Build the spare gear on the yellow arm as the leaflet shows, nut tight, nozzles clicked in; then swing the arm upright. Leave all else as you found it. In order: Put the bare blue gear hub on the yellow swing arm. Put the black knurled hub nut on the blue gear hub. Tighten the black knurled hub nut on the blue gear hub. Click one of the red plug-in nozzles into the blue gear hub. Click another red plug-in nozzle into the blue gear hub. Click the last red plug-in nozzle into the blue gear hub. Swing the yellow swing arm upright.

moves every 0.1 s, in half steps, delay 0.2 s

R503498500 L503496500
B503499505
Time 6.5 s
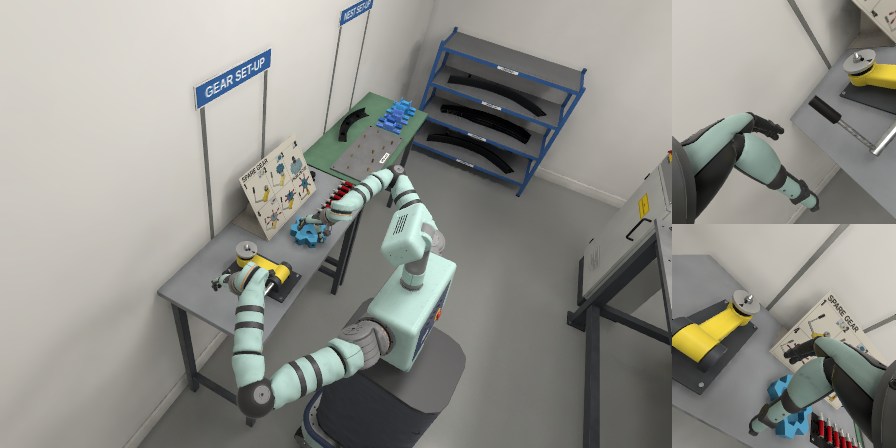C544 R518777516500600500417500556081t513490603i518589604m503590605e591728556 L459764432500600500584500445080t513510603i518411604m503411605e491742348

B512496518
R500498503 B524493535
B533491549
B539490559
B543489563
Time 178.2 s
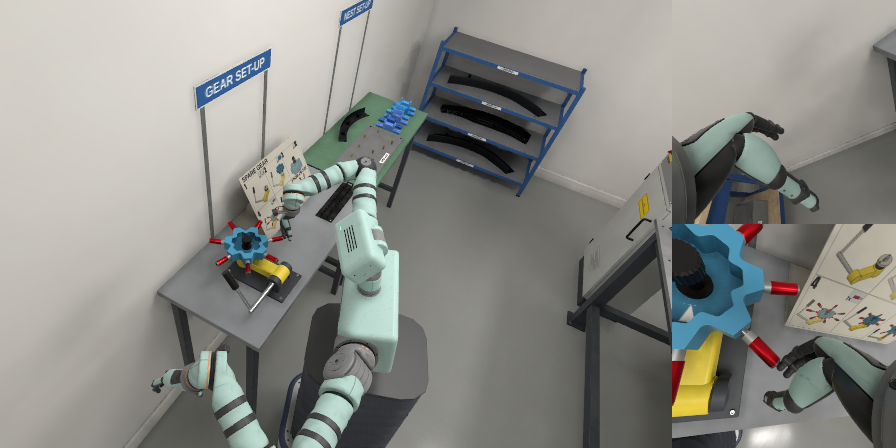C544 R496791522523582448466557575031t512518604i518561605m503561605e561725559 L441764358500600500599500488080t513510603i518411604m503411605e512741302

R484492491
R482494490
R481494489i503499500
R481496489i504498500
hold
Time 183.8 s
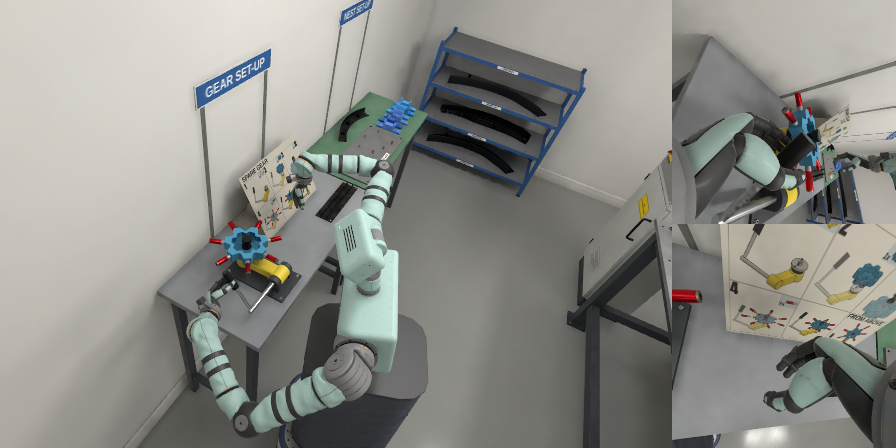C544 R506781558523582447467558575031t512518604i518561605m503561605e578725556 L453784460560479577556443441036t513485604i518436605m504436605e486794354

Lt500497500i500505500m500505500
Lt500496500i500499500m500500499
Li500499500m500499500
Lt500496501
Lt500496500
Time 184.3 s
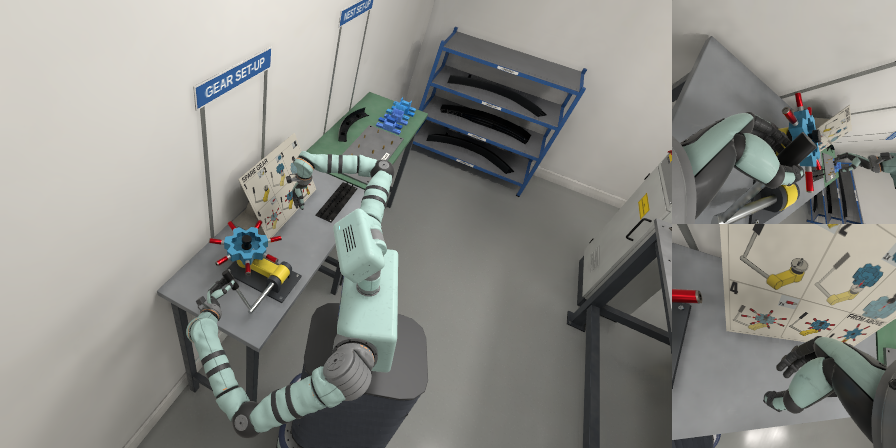C544 R506781558523582447467558575031t512518604i518561605m503561605e578725556 L453785460560479577556442441026t513480604i518441606m504441606e486794354

Lt500496500
Lt500495500
Lt500496499i500504499m500503499
Lt501487496i500510498m500506498
Lt502479492i499516496m500509497
Lt502477491i499516495m500509497
L505496496502500504500t502477490i499516495m500509497
L510492492504500508500t502477491
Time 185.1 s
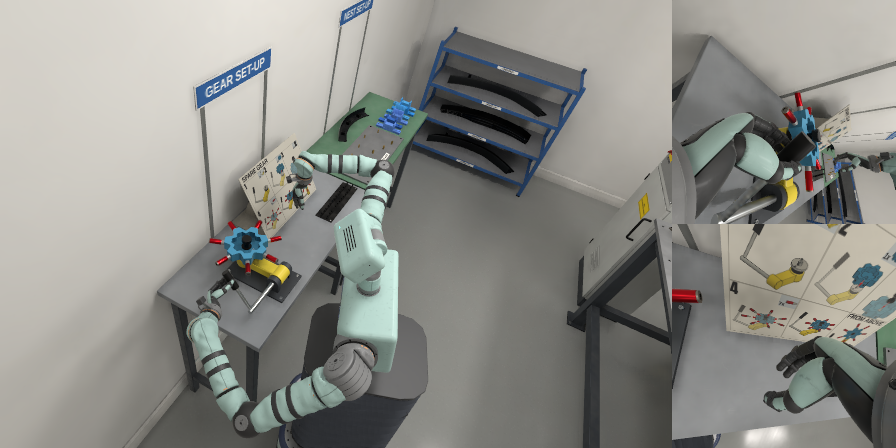C544 R506781558523582447467558575031t512518604i518561605m503561605e578725556 L453784460560479577556443441020t513475604i518442605m503441605e486794354

L515486489507500515500
L523480484510500521500t501480492i500518495m501510497
L534474480513500526500t501482493i500521494m501512496
L544468475518502530500t500486494m501515495
L549468471519502533500t500485493i499523494m500514496
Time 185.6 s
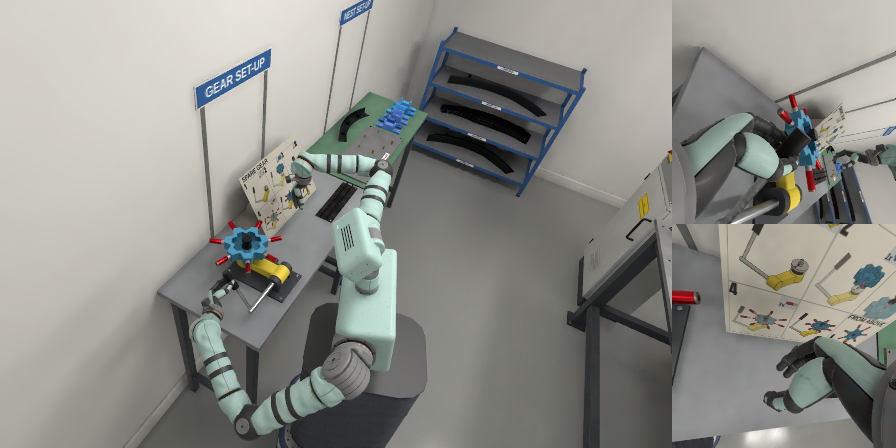C544 R505782558523582447467558575031t512518604i518561605m503561605e579725556 L456783458562484577565456438019t515467602i518435606m503436606e489797352

L549472471520502534500
L547478472520502534500
L547484472519502533500
L547488472518502534500
L547492472518500534500
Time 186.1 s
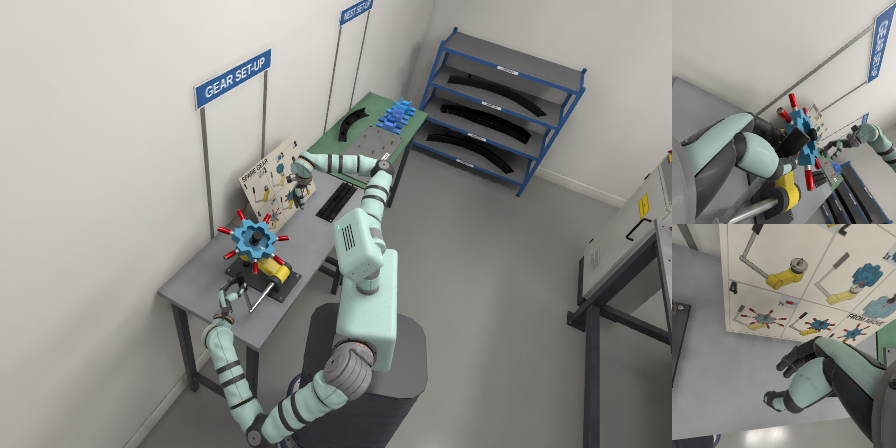C544 R505781558523582447467558575031t512518604i518561605m503561605e579725556 L467778453566491574573488433018t514467602i517435606m502436606e498805349

L548496470519500533500
L548498470519502533500
L547502472518502534500
L544506472516502533500
L544510472517502531500
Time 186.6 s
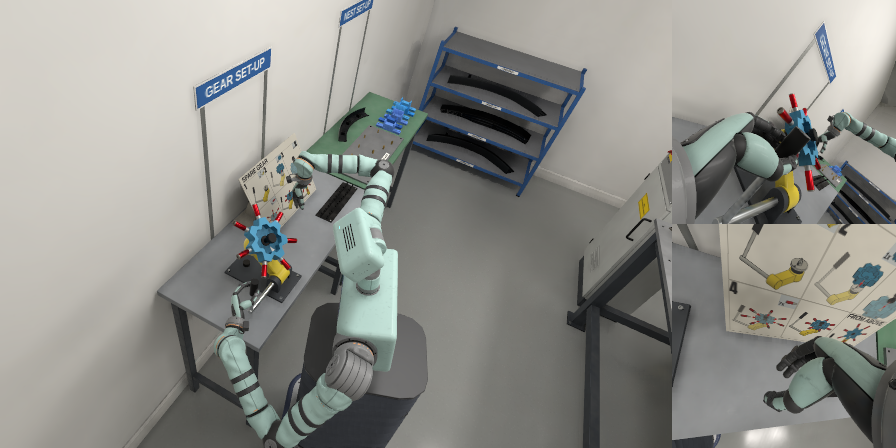C544 R506781558523582447467558575031t512518604i518561605m503561605e579725556 L477778448567500574573518434018t514467602i517435606m502436606e507813349

L543514474519502533500
L540516474518502534500
L537518475516502533500
L536522476517502531500
L532522478515500530500
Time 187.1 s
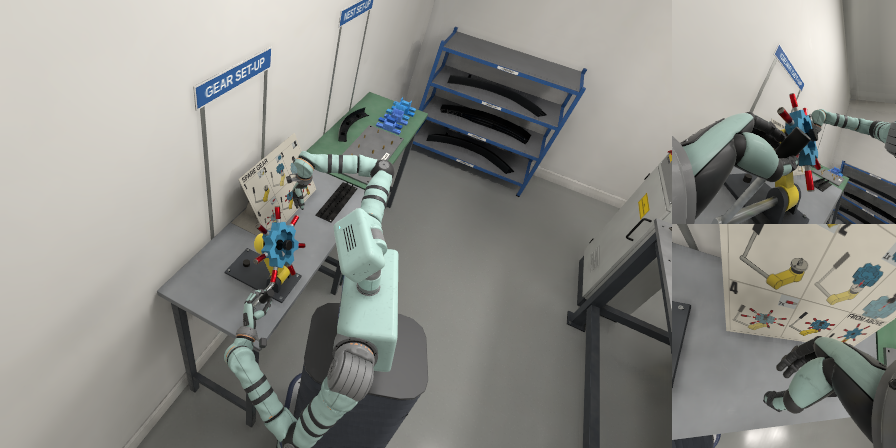C544 R506781558523582447467558575031t512518604i518561605m503561605e578725556 L488782443566510574562550439019t514468602i517436606m502437606e521820351

L527522479515500528500t502483493i500520495
L523522482512502525500
L519520484510502521500
L515518486509500518500t502481492m501511497
L514514488509500516500
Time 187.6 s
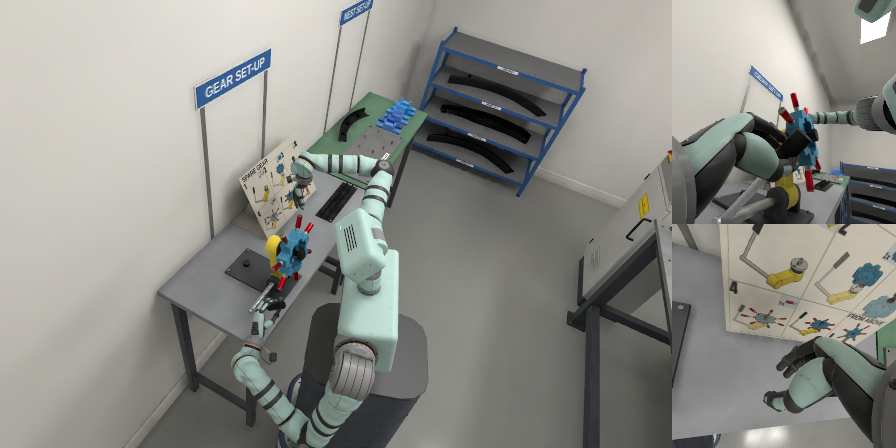C544 R506781558523582447467558575031t512518604i518561605m503561605e578725556 L496789439563517576544572447019t514470603i517438606m503438606e532824354

L511512488507500515500
L507510490506500512500
L507510490506500512500
L504506491504500508500
L503504492502500504500
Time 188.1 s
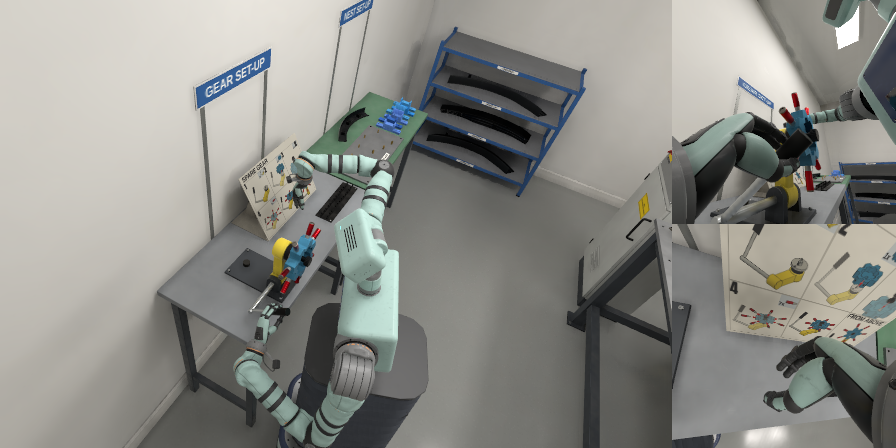C544 R506781558523582447467558575031t512518604i518561605m503561605e578725556 L498793438560520577535580452019t514470603i517438606m503439606e536825355

hold
hold
hold
L501498496497500498500t501491496i500511498m500506498
L498494496495500494500t500501500i500501500m500501500e496500502
L495492497496500492500i500499500m500499500
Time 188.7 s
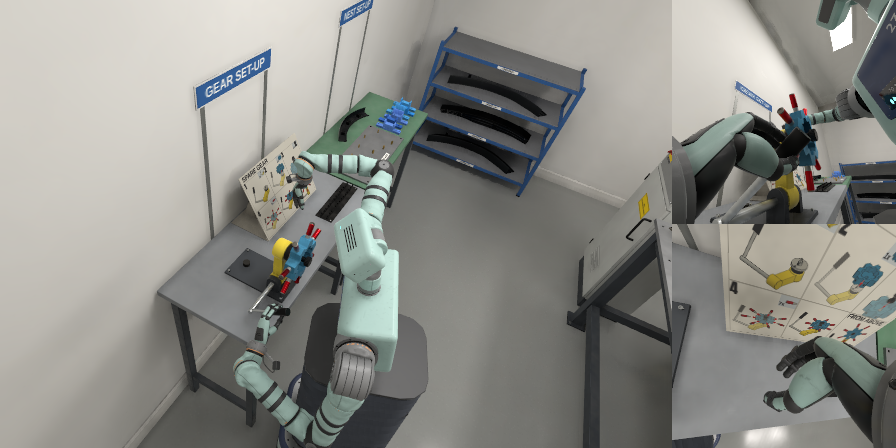C544 R506781558523582447467558575031t512518604i518561605m503561605e578725556 L498793438560520578533582453018t514468603i517436606m503437606e536825356

L494490498499500492500t500500499i500498500m500498500
L497490498497500493500t500500499i500497500m500497500
L497492498t500499499i500496500m500496500
L494492491t500510500i500493499m500493499
L488492482t499519500i500489499m500489499
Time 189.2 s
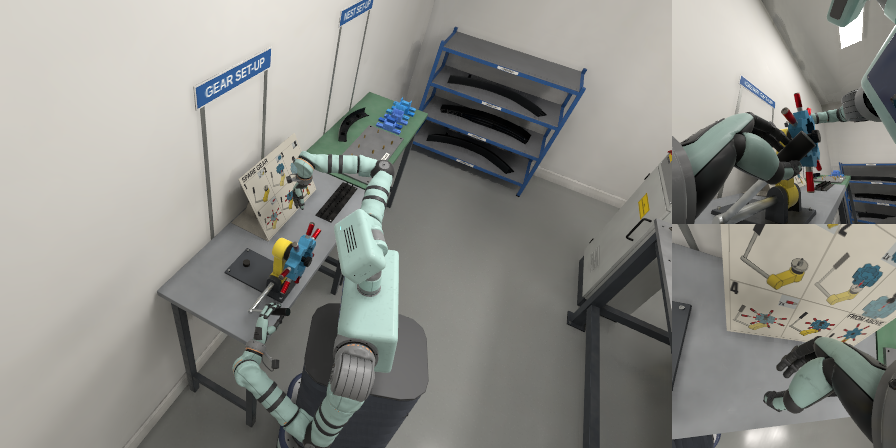C544 R506781558523582447467558575031t512518604i518561605m503561605e578725556 L497792437561519577538578450028t514475604i517434606m503435606e535825355

L476488468t499524500i500488499m501489499
L464482453501500498500t499515500i500493500m501494499
L455468442t500506500i500499500m501499500
L453454438500500500500i500503500m500501500
L457452443
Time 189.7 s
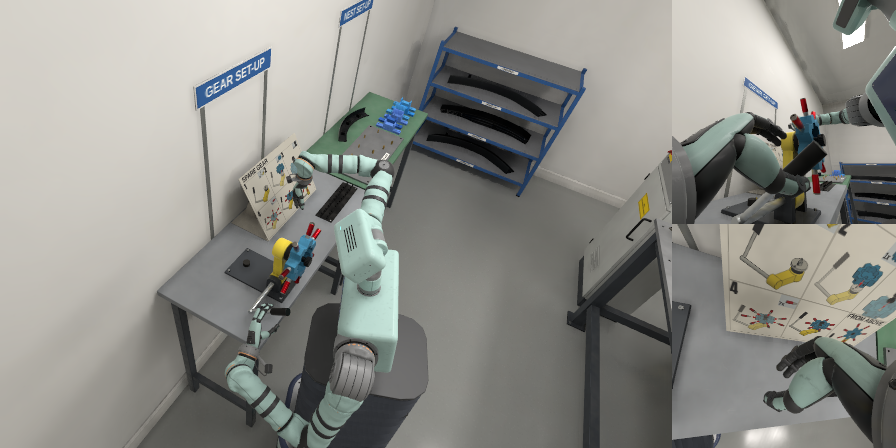C544 R506781558523582447467558575031t512518604i518561605m503561605e578725556 L490788429561519577539577450062t513497604i517421605m503423605e528822349

L464456450
L475466463
L486478478
L495488489
hold
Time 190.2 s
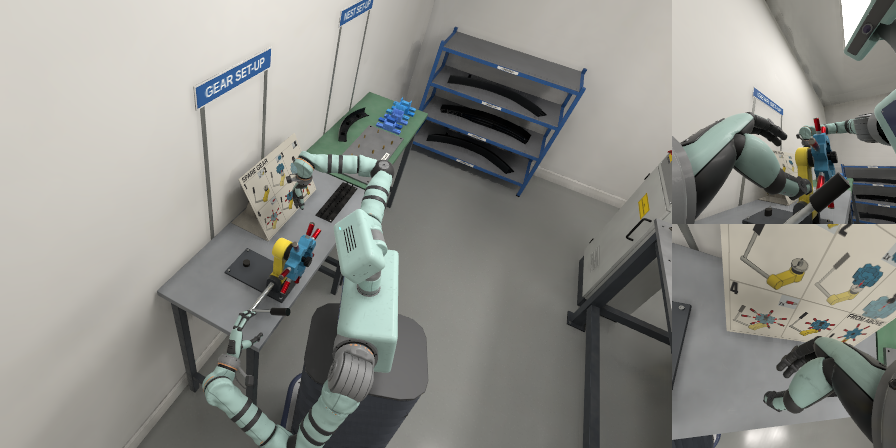C544 R506781558523582447467558575031t512518604i518561605m503561605e578725556 L480778416561519577539577450060t513497604i517424605m503424605e520817341

hold
hold
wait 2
L501500498
hold
hold
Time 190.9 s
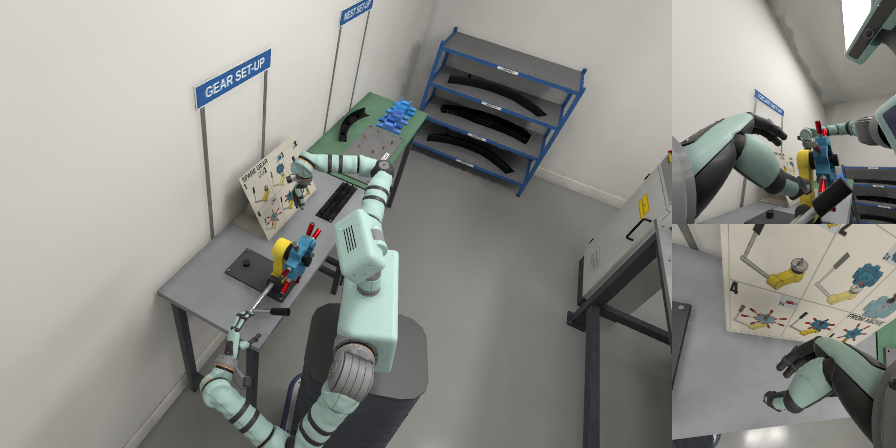C544 R506781558523582447467558575031t512518604i518561605m503561605e578725556 L479777416561519577539577450060t513497604i517424605m503424605e520816341

hold
hold
hold
hold
hold
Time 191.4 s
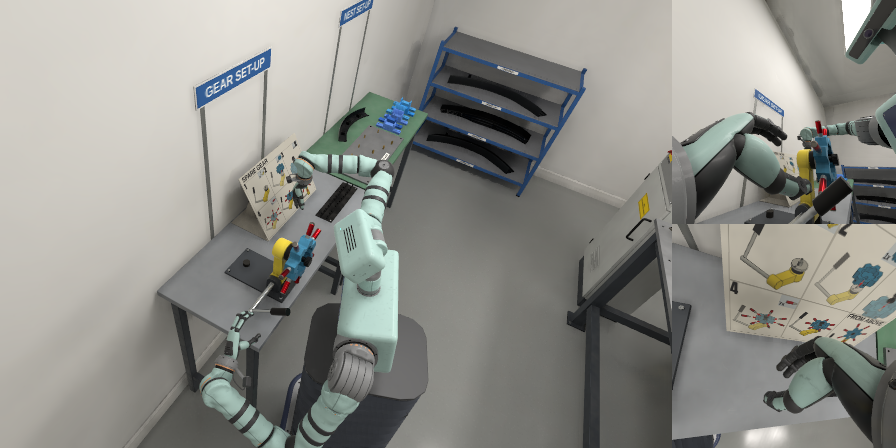C544 R506781558523582447467558575031t512518604i518561605m503561605e578725556 L479777416561519577539577450060t513497604i517424605m503424605e520817341

hold
hold
hold
hold
hold
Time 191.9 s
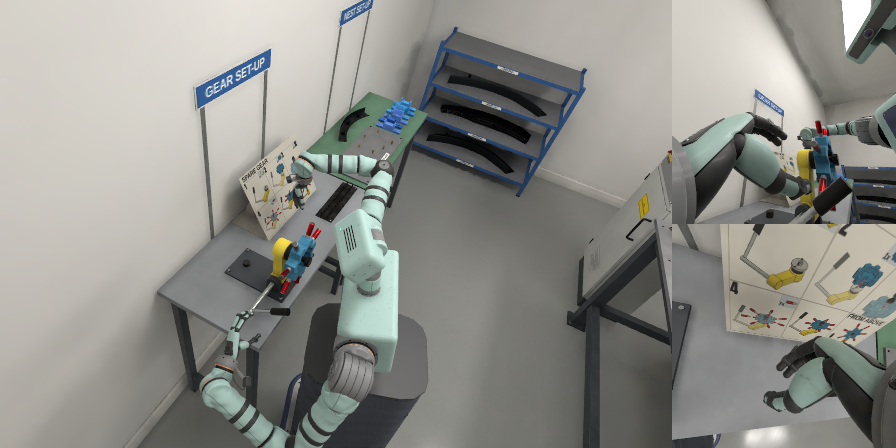C544 R506781558523582447467558575031t512518604i518561605m503561605e578725556 L479777416561519577539577450060t513497604i517424605m503424605e520816341

done
